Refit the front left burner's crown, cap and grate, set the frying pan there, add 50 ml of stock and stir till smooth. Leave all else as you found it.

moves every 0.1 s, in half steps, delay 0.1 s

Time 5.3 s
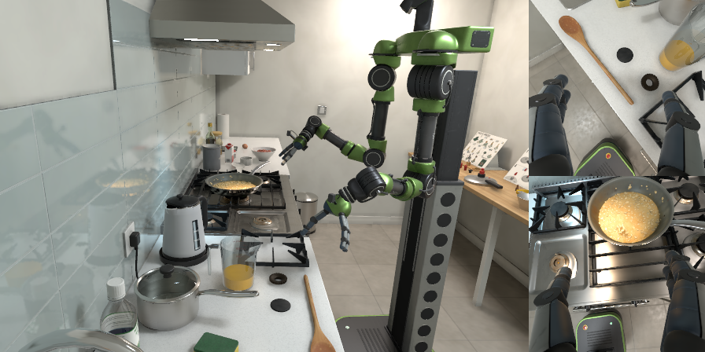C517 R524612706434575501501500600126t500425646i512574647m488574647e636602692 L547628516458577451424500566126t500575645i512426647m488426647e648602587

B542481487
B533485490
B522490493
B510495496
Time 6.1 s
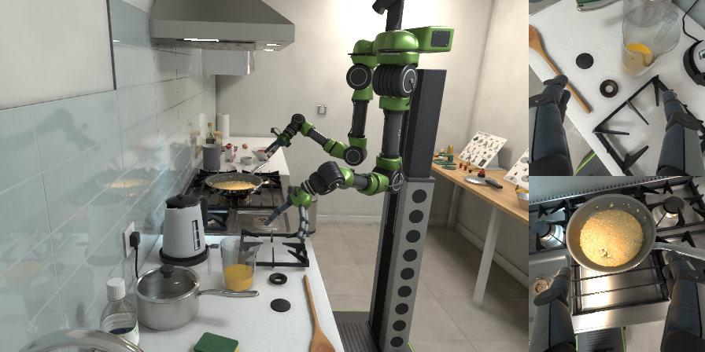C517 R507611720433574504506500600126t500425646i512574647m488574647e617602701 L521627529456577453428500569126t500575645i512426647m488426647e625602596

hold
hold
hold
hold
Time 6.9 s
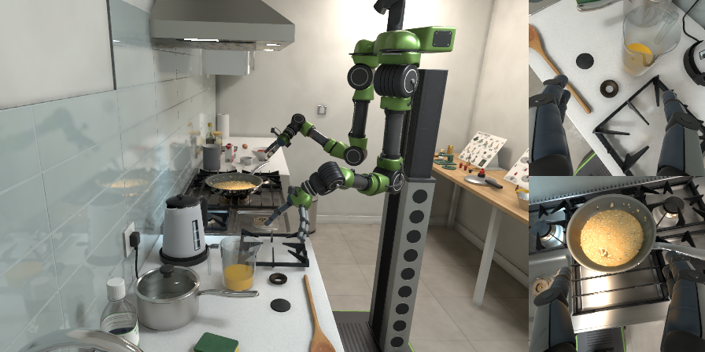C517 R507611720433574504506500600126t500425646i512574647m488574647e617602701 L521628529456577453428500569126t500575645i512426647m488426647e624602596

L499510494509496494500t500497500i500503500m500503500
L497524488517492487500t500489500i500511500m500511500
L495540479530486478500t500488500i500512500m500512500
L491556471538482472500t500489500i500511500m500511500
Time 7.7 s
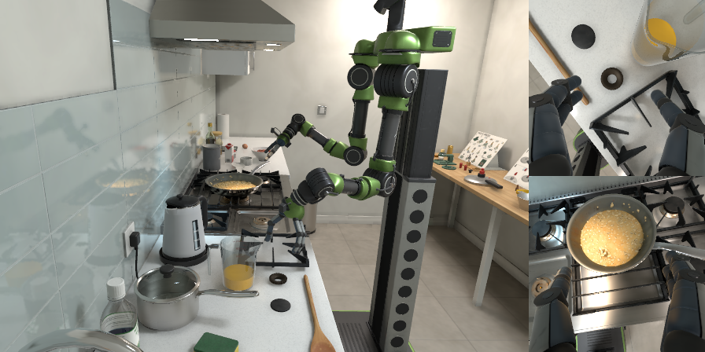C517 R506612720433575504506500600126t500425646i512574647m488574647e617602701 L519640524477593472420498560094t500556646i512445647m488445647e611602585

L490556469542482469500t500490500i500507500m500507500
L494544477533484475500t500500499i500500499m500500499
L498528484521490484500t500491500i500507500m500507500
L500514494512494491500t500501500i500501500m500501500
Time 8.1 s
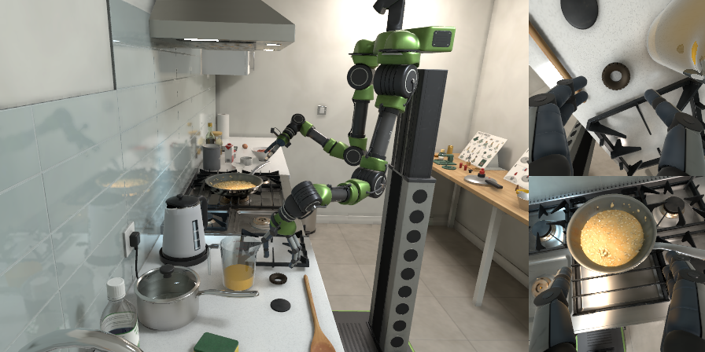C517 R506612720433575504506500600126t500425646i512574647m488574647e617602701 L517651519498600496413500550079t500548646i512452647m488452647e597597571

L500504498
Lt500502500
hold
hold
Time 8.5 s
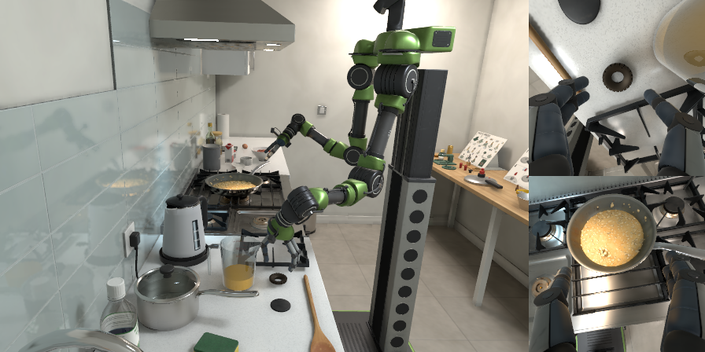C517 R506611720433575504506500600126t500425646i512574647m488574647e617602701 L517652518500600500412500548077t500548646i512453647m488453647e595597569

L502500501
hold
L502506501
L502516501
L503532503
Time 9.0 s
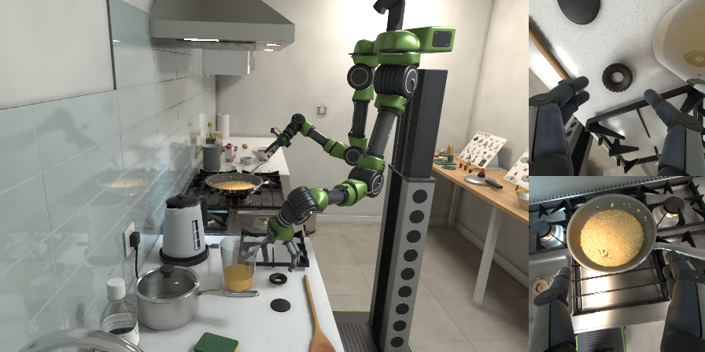C517 R506612720433575504506500600126t500425646i512574647m488574647e617602701 L517653518500600500412500548077t500548646i512453647m488453647e595597569

L503546503
L501552504
L500550502
L500542502
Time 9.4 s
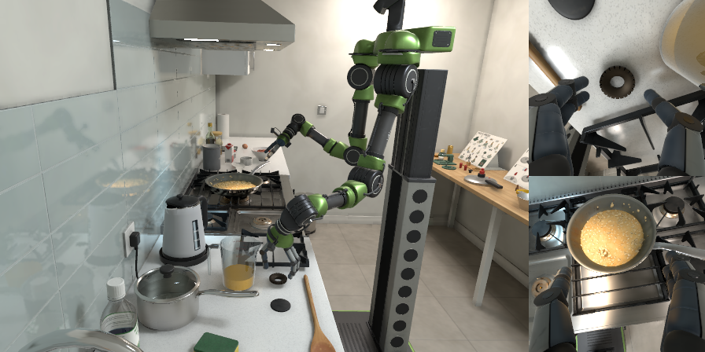C517 R506612720433575504506500600126t500425646i512574647m488574647e617602701 L517661519501600500412500548077t500548646i512453647m488453647e595597569

L502532501
L502522501
L502512501
hold
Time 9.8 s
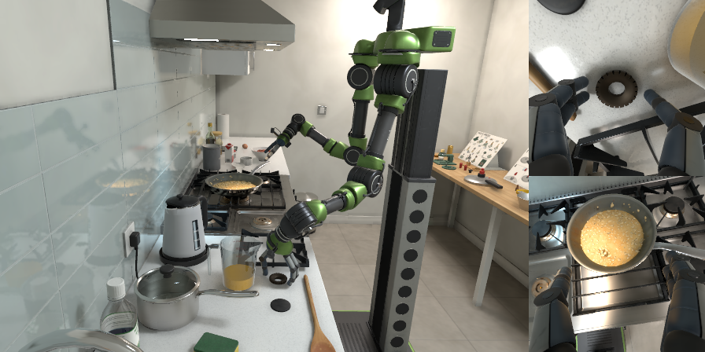C517 R506612720433575504506500600126t500425646i512574647m488574647e617602701 L517665519500600500412500548077t500548646i512453647m488453647e595597569

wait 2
Lt500497500i500504500m500504500
Lt500489500i500512500m500512500
Lt500489500
Lt500488500i500512500m500512500
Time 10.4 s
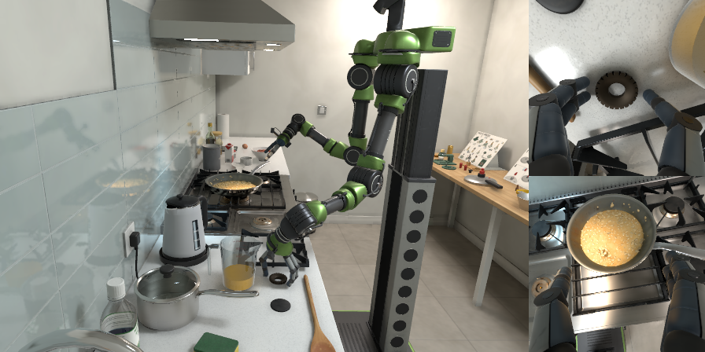C517 R506612720433575504506500600126t500425646i512574647m488574647e617602701 L517666519500600500412500548065t500542646i512460647m488460647e595597569

Lt500498500i500502500m500502500
Lt500494499i500504499m500504499
Lt500489497i500508498m500508498
Lt500486497i500510498m500510498
hold
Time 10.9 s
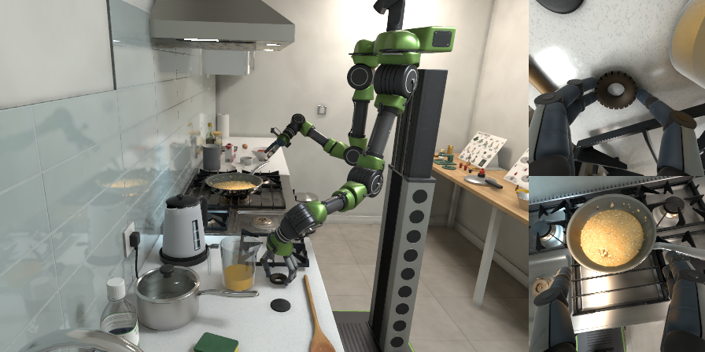C517 R506612720433575504506500600126t500425646i512574647m488574647e617602701 L517666519500600500412500548054t500536645i512465646m488465646e595597569

Lt500487497i500512498m500511498
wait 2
L502484501
L502468501
L502446501
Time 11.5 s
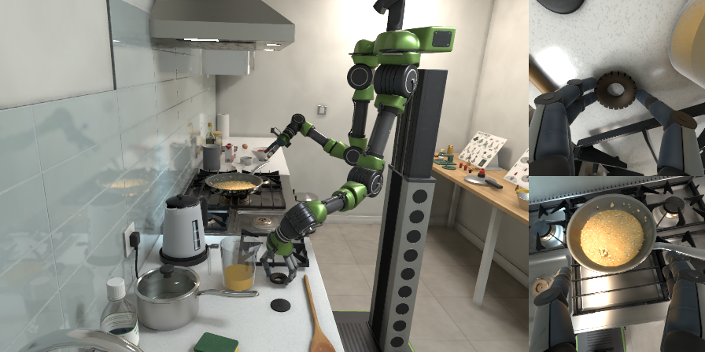C517 R506612720433575504506500600126t500425646i512574647m488574647e617602701 L517664519500600500412500548053t500535645i512465646m488465646e595597569

L501430504
L501422522500502500500
L501424547500506500500
L500444582500510500500
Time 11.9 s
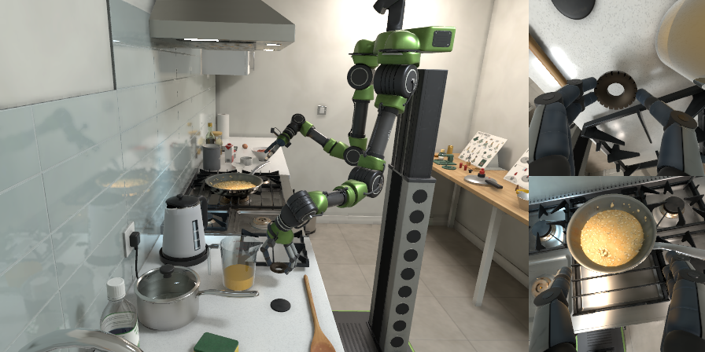C517 R506611720433575504506500600126t500425646i512574647m488574647e617602701 L517654520500600500413500549053t500535645i512465646m488465646e596597570

L500468614500514500500
L498486632500516500500
L498494641500516500500
L499498643502516500500
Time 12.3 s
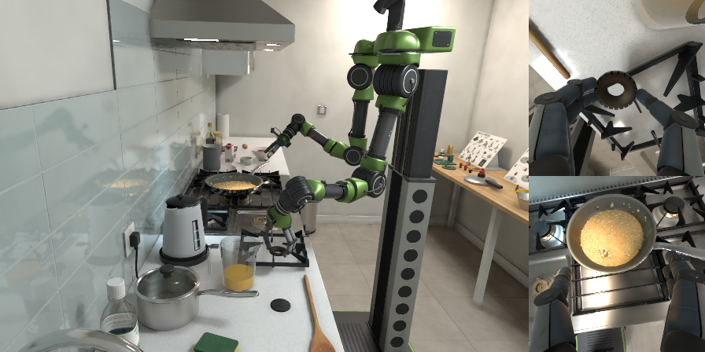C517 R506612720433575504506500600126t500425646i512574647m488574647e617602701 L516649538500600499416501555053t500535645i512465646m488465646e600600578

L499498643502516500500
L499500643502516500500
L499498643500518502500
L499500643502518501500
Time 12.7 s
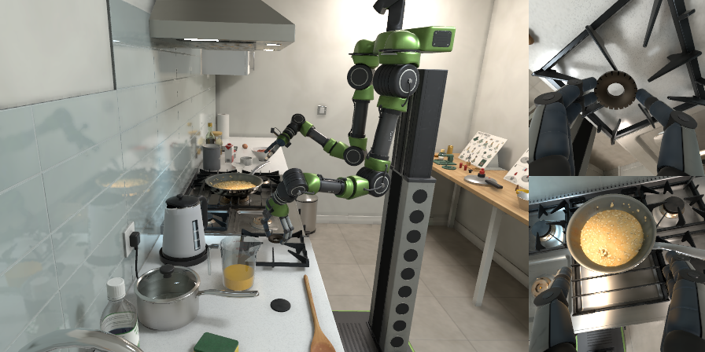C517 R506612720433575504506500600126t500425646i512574647m488574647e617602701 L515649564501600499423501563053t500535645i512465646m488465646e608602587

L500500642502518501500
L500500640502516500500
L498498641500516500500
L498498641502516501500
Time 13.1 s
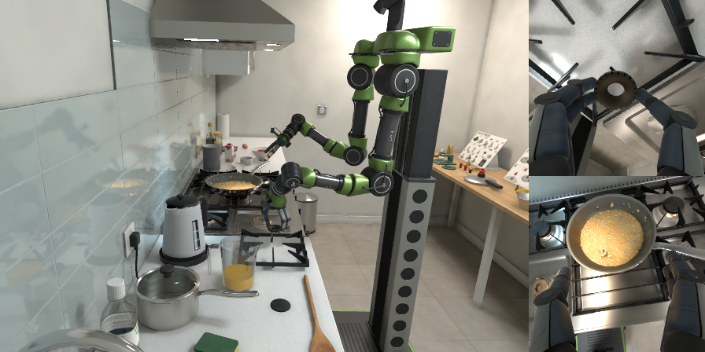C517 R506612720433575504506500600126t500425646i512574647m488574647e617602701 L515649587500600499429501570053t500535645i512465646m488465646e612602590

L499500643502516501500
L500502642502516501500
L499502643502518500500
L498504641502518500500
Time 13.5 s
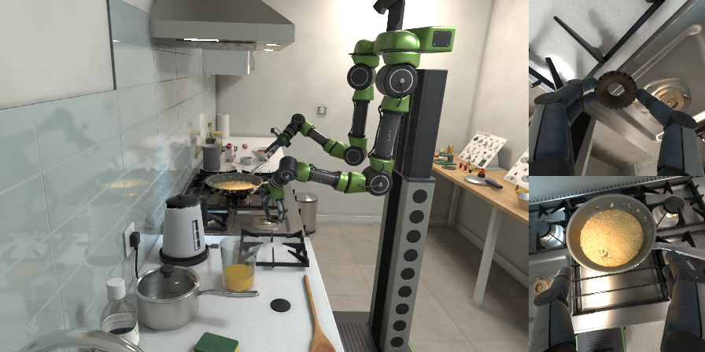C517 R506612720433575504506500600126t500425646i512574647m488574647e617602701 L514649607500600499435501576053t500535645i512465646m488465646e612602591

L498504641502518500500
L498506641502516501500
L500508638502516501500
L500508622500514502500
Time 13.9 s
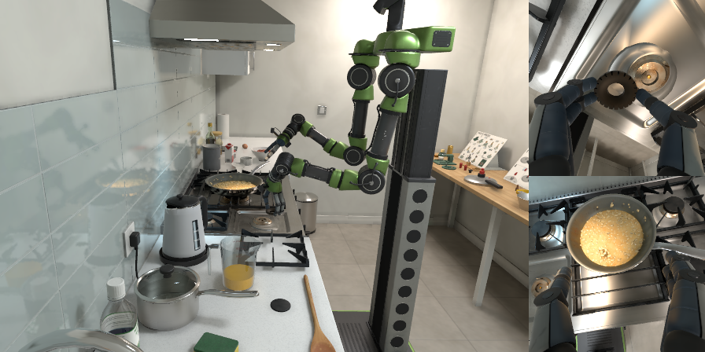C517 R506612720434575504506500600126t500425646i512574647m488574647e617602701 L513650630500600499442501582053t500535645i512465646m488465646e607602594

L500506599500512502500
L500502564
L500500535502504500500
hold
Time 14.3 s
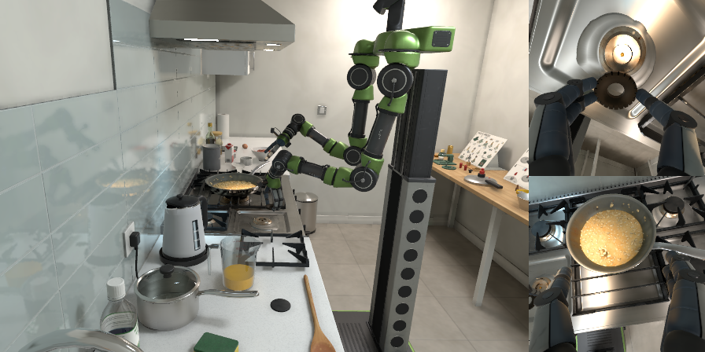C517 R506612720433575504506500600126t500425646i512574647m488574647e617602701 L513652645500600499448501585053t500535645i512465646m488465646e602601598

hold
hold
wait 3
L501500498
hold
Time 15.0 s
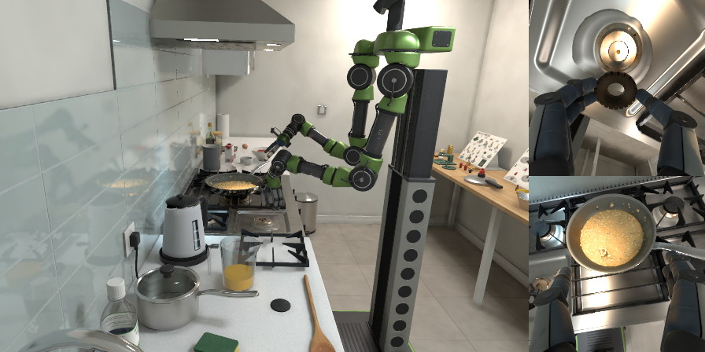C517 R506612720433575504506500600126t500425646i512574647m488574647e617602701 L512652646500600500448500585053t500535645i512465646m488465646e601601598

hold
L494506491
L484514485
L469526477
L460534473
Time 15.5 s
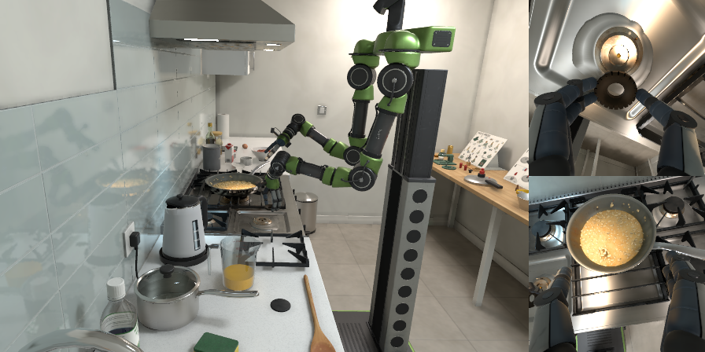C517 R506612720433575504506500600126t500425646i512574647m488574647e617602701 L511653645500600500448500585053t500535645i512465646m488465646e601601598

L454540472
L458540473
L470538481
L484532487
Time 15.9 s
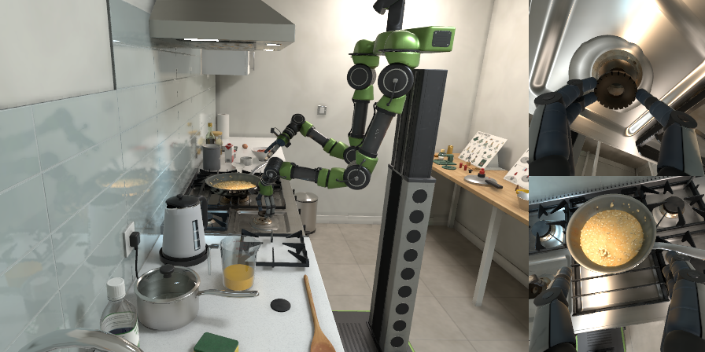C517 R506612720433575504506500600126t500425646i512574647m488574647e617602701 L504660641500600500448500585053t500535645i512465646m488465646e596599599

L497526495
L500518498
L502510500
hold
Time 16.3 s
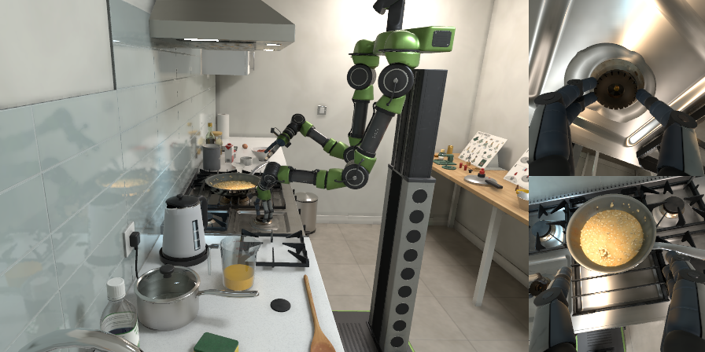C517 R506612720433575504506500600126t500425646i512574647m488574647e617602701 L502664640500600500448500585053t500535645i512465646m488465646e594599599

hold
L501500498
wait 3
Lt500488499
Lt500495502i500505501m500505501
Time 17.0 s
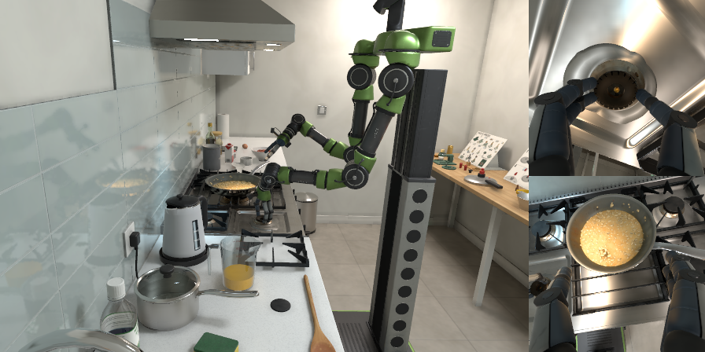C517 R506612720433575504506500600126t500425646i512574647m488574647e617602701 L502665640500600500448500585053t500535645i512465646m488465646e594599599

Lt500508504i500494503m500493503
Lt500525503i500476503m500475503
Lt500536499i500464499m500464499
Li500469497m500469497
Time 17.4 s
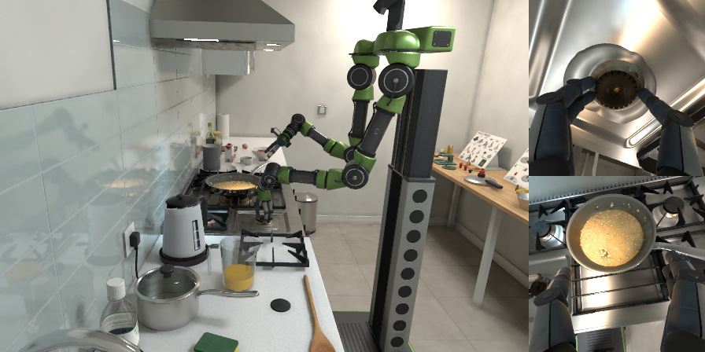C517 R506612720433575504506500600126t500425646i512574647m488574647e617602701 L502665640500600500448500585082t500550649i512451650m488451650e594599599

hold
Lt500507498i500493498
Lt500504499
L502496500t500497500i500504500m500504500
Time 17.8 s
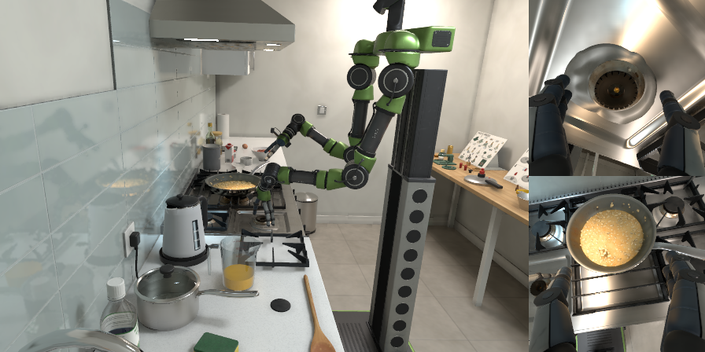C517 R506612720433575504506500600126t500425646i512574647m488574647e617602701 L502665640500600500448500585126t500573646i512427647m488427647e594599599

L502482500t500488500i500512500m500512500
L502464500i500512500
L505440495499500502500t500490499i500511499m500511499
L508424484497498505500t500490499i500511499m500511499
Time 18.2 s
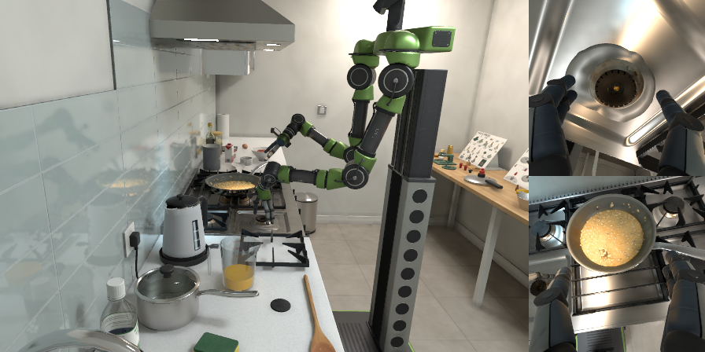C517 R506612720433575504506500600126t500425646i512574647m488574647e617602701 L502662640500600500448500585110t500564646i512437647m488437647e594599599

L519426452491494513500t500489500i500511500m500511500
L531438416484488520500t500488500i500512500m500512500
L542454386478484528500t500488498i500513495m500513496
L548464370473480532500t500489493i500512491m500512492
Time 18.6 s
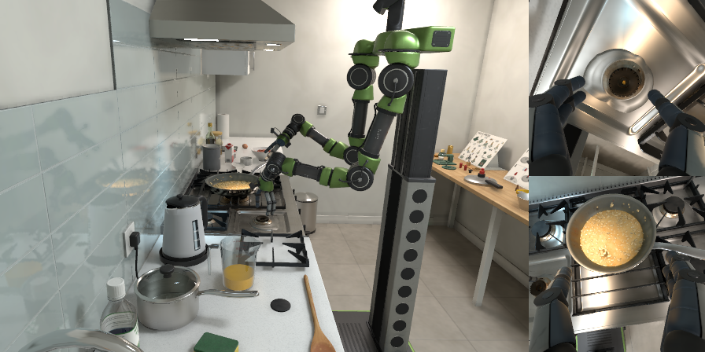C517 R506612720433575504506500600126t500425646i512574647m488574647e617602701 L504651634494600496446500584085t500552646i512450647m488450647e600600597

L548472364471480534500t500491492i500507494m500506495
L548476360471480534500t500494493i500503495m500504494
L545480359475478531500t500498500i500501499m500502499
L543482359476478529500t500495500i500505498m500505498
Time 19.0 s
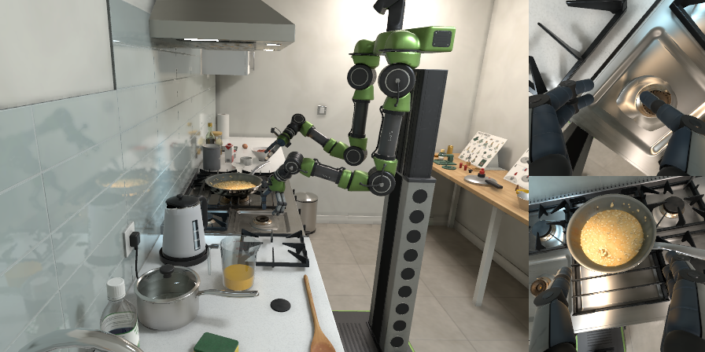C517 R507612720433575504506500600126t500425646i512574647m488574647e617602701 L511646612478595480437501577060t500539638i512462639m488461640e619602591

L541484358479476524500t500499499i500500499m500500499
L538488356482476519500
L536492355485476514500
L532496354490474511500t500501499
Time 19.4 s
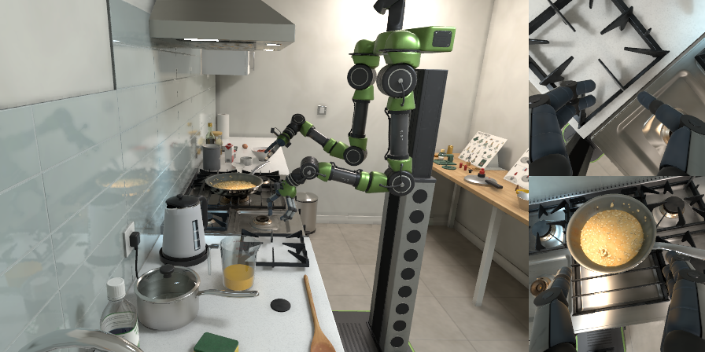C517 R506612720433575504506500600126t500425646i512574647m488574647e617602701 L518643586468588465426500568057t500537637i512464637m488463638e636601591

L529500353493474506500
L525502352497472503500
L525504352500472500500
L522506350502472500500
